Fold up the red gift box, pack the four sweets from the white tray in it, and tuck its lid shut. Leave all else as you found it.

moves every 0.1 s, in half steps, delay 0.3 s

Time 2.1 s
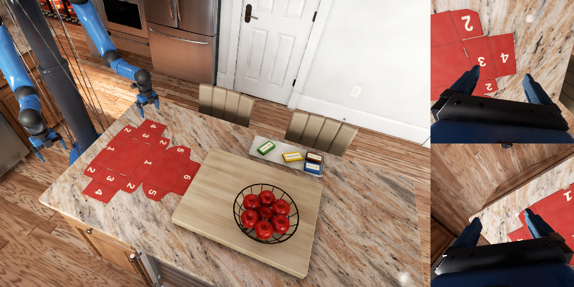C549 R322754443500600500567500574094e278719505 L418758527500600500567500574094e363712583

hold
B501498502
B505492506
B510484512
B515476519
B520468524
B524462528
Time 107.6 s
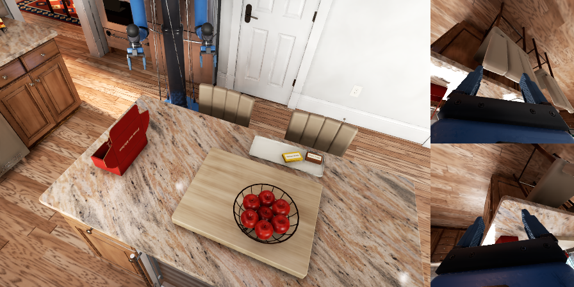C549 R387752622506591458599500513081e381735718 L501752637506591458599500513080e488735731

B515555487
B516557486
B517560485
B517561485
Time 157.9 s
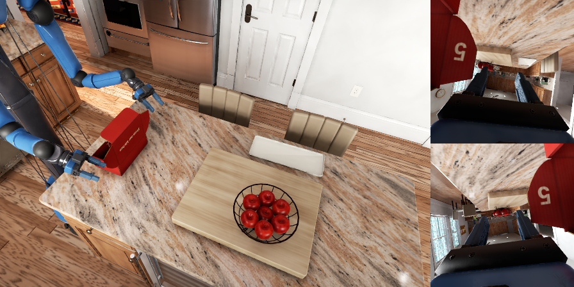C549 R391742410587548490511499599060e275733458 L433742518570549448559500580060e316733564

R502500514 L491500491
R501500526 L482500482
R491498525 L474498489
R481498523 L469496498498500498500
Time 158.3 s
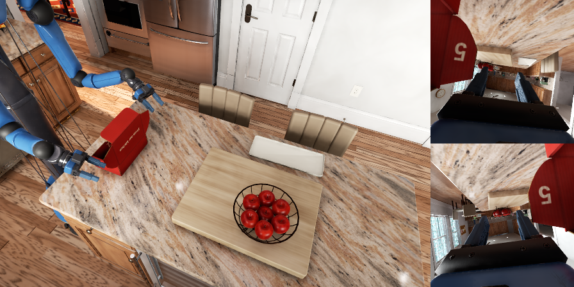C549 R391742411587548490511499599060e275733458 L433742517570549448559500580060e316733564

R472498522 L464500502
R469498528500498500500 L460500501
R472498536502492498500 L457498493500506500500
R477498541502486498500 L456498483500512502500
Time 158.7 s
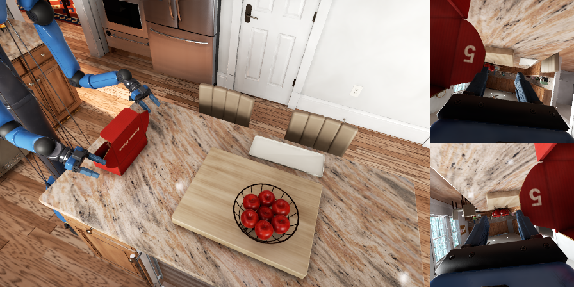C549 R388742416587548489512500599059e270734461 L427742516571548448559500581059e310734565

R485500542502488500500 L461500479498512502500
R491500539502490500500 L467500478498512500500
R496500537500490500500 L471500475500510500500
R500500534500486500500 L475502475500514500500
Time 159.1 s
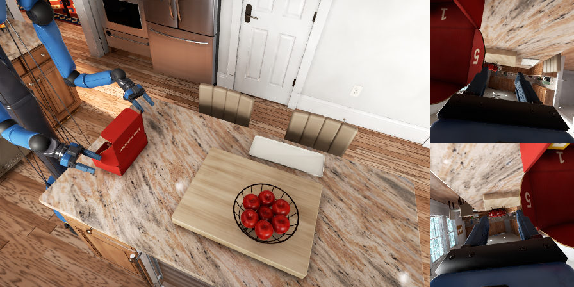C549 R383741423588548495506500600060e264735465 L419741515568548445563500578059e303734567

R510502529502466500500 L487502473500532502500
R519502526502446500500 L496502470500554502500
R525500525500434500500 L504500465498566500500
R527500525500428500500 L506500463498572500500
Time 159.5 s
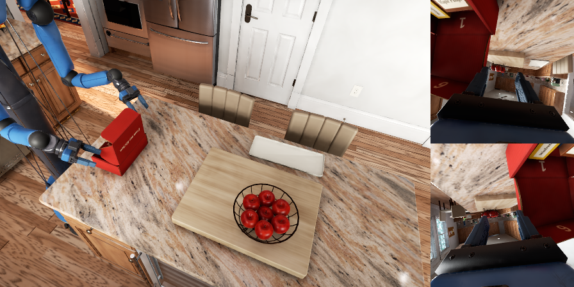C549 R382742431588548505495499600060e265735465 L412741510561548437571500570059e304734566

R527498527500428500500 L501498462498574500500
R524498527500428500500 L497498462500572500500
R518498532500428498500 L492498465500572498500
R510498533500430496497 L484498470500568496497
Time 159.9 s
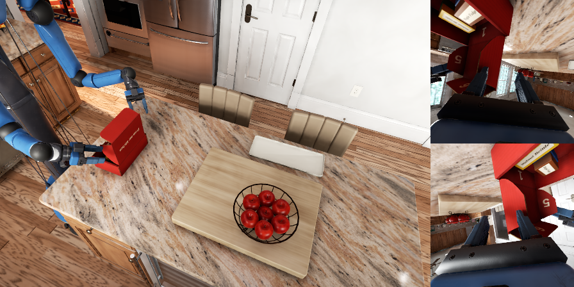C549 R387742436574547547447499585060e282731452 L413742502523548415596501526059e326731564

R495504529495448491500 L475504481497552490500
R481512525490468483494 L469512494494534481494
R466520522486484471500 L463518507490516469500
R460524519483496460500 L459524513487504459500
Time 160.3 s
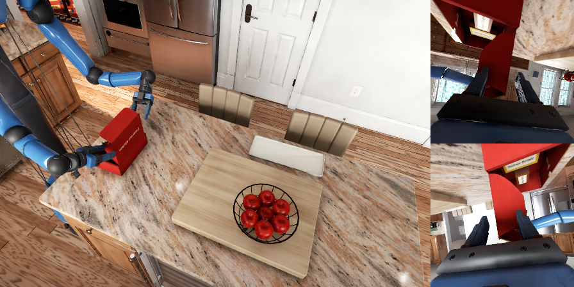C549 R391741442541546578411502546060e300721441 L411741495478547414597498474060e346721559

R460530517482502452495 L462530515482498454496
R465536514481502448490 L465534512480498448491
R473542511479500446500 L471540510477500446500
R479546511477502446497 L477544507477500444497
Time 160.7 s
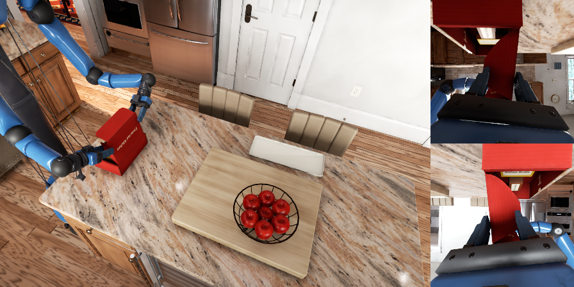C549 R384746447545545578411529534050e290728447 L403746496480545413589471465050e334728562

R483544508479502446500 L483546506479500446500
R485540506482502450500 L485540506482500452500
R490526503488502469500 L490524503488498469500
hold
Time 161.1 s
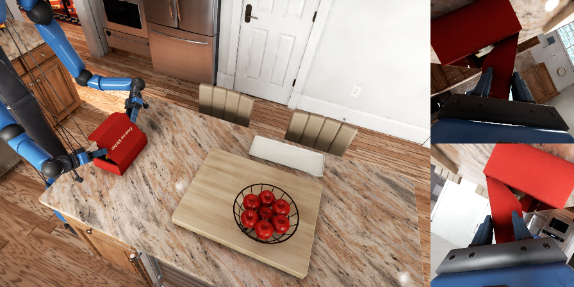C549 R378755449561535571431567527042e276733456 L397755499497534406568432473042e318733565

hold
hold
R492496483491492505503 L502500500514510496500
R482488470486486514514 L502498500527522491500
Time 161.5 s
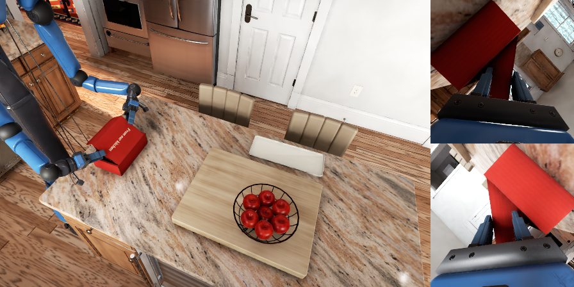C549 R376759450568527568446581522042e273733458 L395759500504527404555419479042e314733566

R477472479494496537500 L500496500538530485500
R474460499505510560525 L500496500544534484500
R471450514511518571500 L500496502542530485500
R473448524515522575508 L498496502533524488500
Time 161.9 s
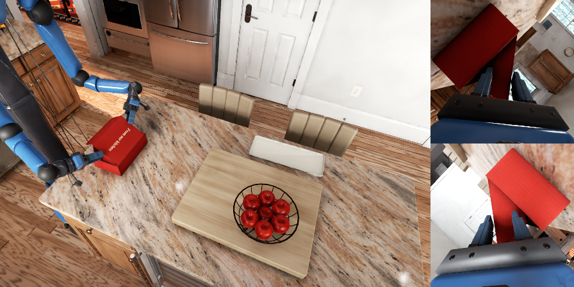C549 R373757446561537570438577514043e276733455 L396759500495540409547420462042e321732564

R483456540512522565500 L496498502517514494500
R495470559504516552500 L498498500506506499500
R512484583495510539500 L498500500502502500500
R527496603487506526500
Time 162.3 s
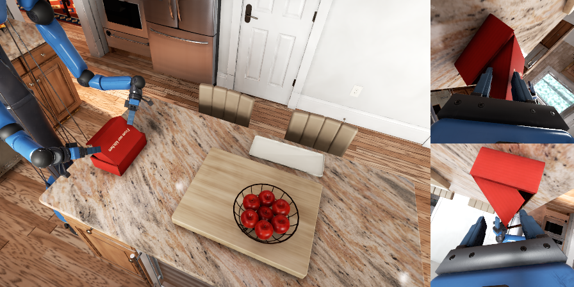C549 R368746451543562566410529532073e279732455 L396758500483565426529431433042e328730561

R529502603484502518500
R525504588486502514497
R522510564487502508500 L500500500
R517518542486502502495
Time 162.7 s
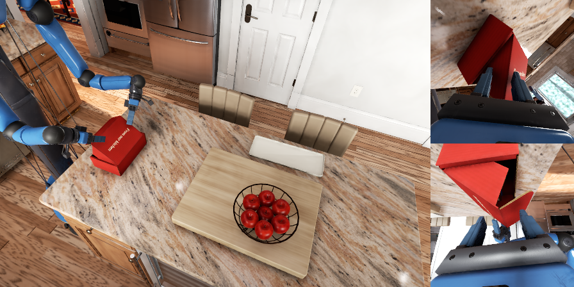C549 R371744469531574560407511535073e284731460 L396758500483566426528432433042e328730561

R514522533486502500500
R511522527486500500500 L502498502502500500494
R508516517489500493500 L517492508510506497500
R503512506492500487497 L534488514518508498484
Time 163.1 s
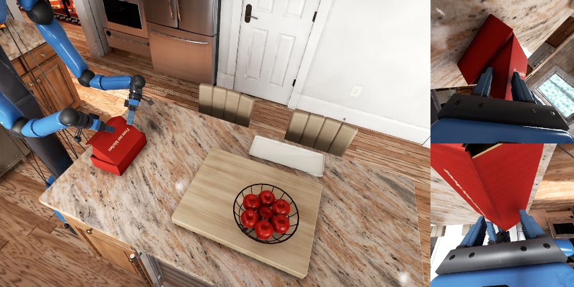C549 R376747482528582550407510536068e286731464 L396758500483565426528432433042e328730561

R500508500497500488500 L546494498522490513500
R500504500499500492500 L549504476526466531474
R500504500499500494500 L548512462527450541500
R500504498500500496500 L545518456528440545492
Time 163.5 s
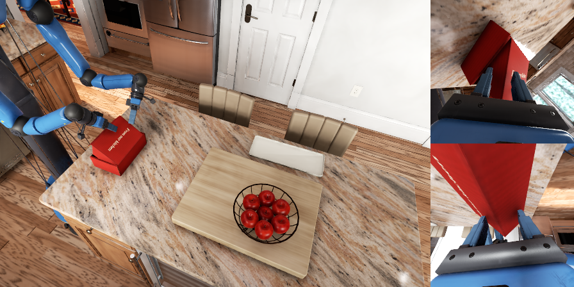C549 R377751485534583544408519535065e283732465 L402756502481573434531441426029e337726559

R500504500498500496500 L545520454528436547500
R500504500497500494496 L543518454526438545493
R500504500497500494500 L531522458521450538500
R500502498500500496490 L518528466516462528500
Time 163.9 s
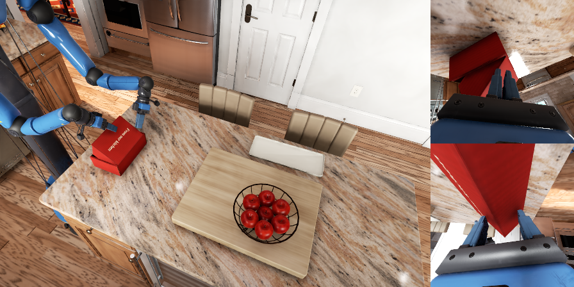C549 R377751485537582543409523535065e281732465 L412760492481580442575474440007e348719551

R500502498500500496500 L503534471508478515500
R500504500497500492490 L491538477503490506500
R502508500491500477490 L485538480
R506512499485500462500 L484532482
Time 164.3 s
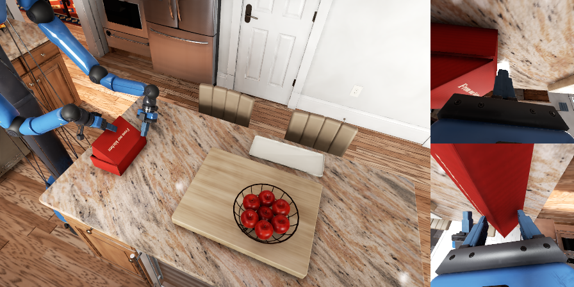C549 R377751485540581542410527534056e279733466 L417765485479582446593499462000e355712545

R508512497482500454500 L489518489
R510508497482500454500
R508504497488500471500
R504502498
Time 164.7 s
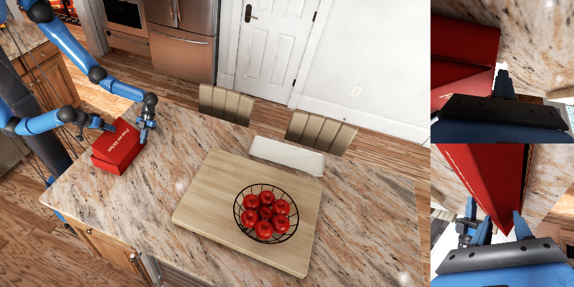C549 R378753485556575536418547531046e267734467 L414773480479582446593500464000e354712544

hold
hold
hold
R498512498497502488500 L500500500
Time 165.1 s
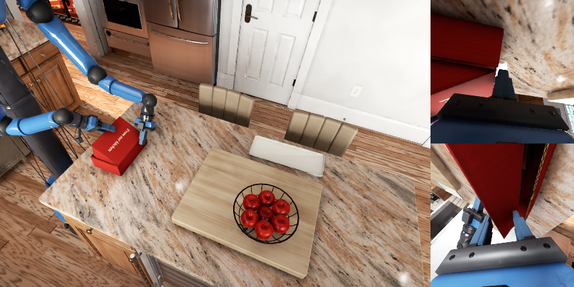C549 R379754485568566531427562527046e261735467 L414773480480582446593500464000e354713544

R496522499494502481500
R492528501491500479500
R492528501494500485506
R490520501503500510500
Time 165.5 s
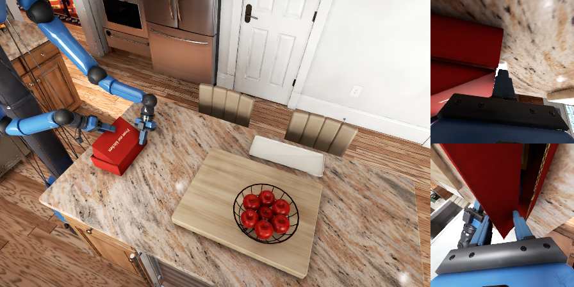C549 R378756485572563529431567527046e257734467 L414773480480582446593500464000e354713544

R486514504512500535512 L502498502
R487512506518502546500 L509486507
R487512506518502550519 L516470514500500500510
R485514506519500552500 L516456532500500500509
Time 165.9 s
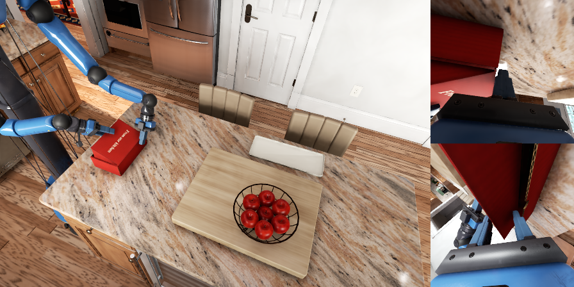C549 R376760485573562530431568526046e256734467 L414773480480582446593500464000e354713544

R485518506520498550524 L514446551500500500522
R487520506518500544500 L510444565500498502500
R491520505513500537500 L503446574500496502530
R494522503509500525500 L495454577500488500500
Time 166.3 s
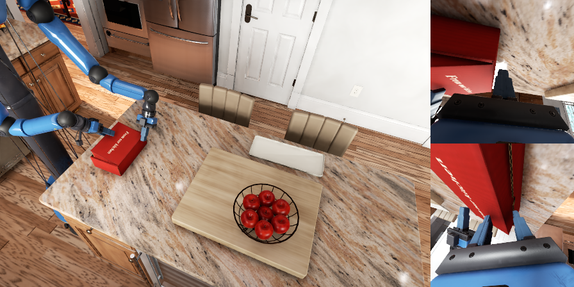C549 R373763486546580539412534534054e270734466 L417766486480582446593500464002e354713547

R498520500506500515500 L487460576500478500532
R498512500 L473466574500464502500
R498504500500500502500 L465472573500454502520
L462476571500450500500
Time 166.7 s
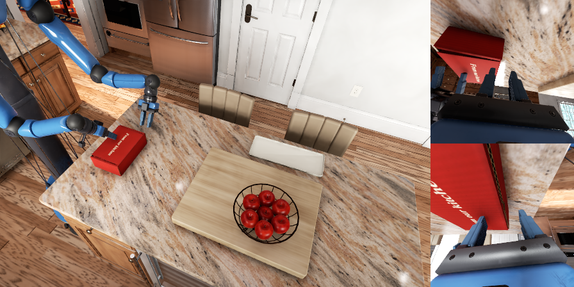C549 R371768487527584547407509536070e278733465 L417754502484582445596500471044e349719555

L464478567500450500510
L470484552500458500500
L478490537500470502500
L490494519500484502500
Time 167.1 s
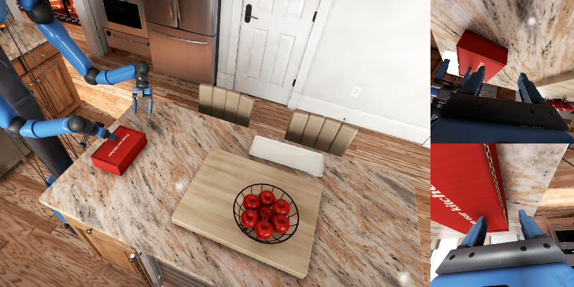C549 R371768487525584547407507536070e278733465 L409747520506582443599500510080e332729563

L499498504
hold
hold
R498486498
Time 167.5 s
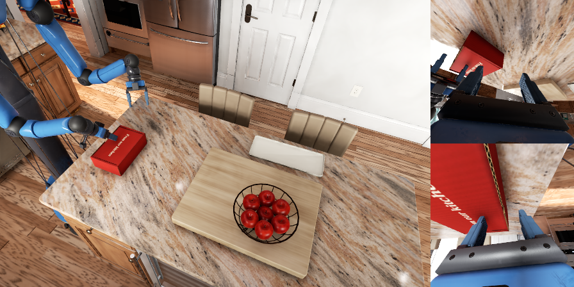C549 R371768487525584547407508536070e278733465 L406746525514582445597500525080e326731565

R495466491500502502503
R488454467502510500500
R479454440502522502505
R472458419504532501500
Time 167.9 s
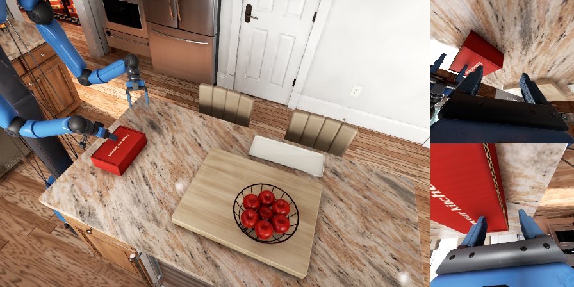C549 R371766487525584547407507536070e279733465 L406746525514582445597500524080e326731565

R468462407506538501507
R466466403506540501500
R466466403504538501500
R468468407504538501500
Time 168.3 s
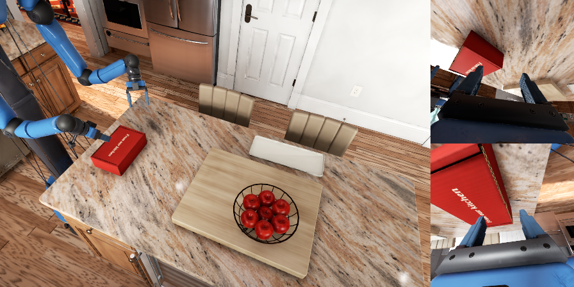C549 R366756472533583544416505553077e273734464 L406746525514582445597500524080e326731565

R471472415504536501503
R478478434504528501500
R484484456502518502500
R493490477500508500500
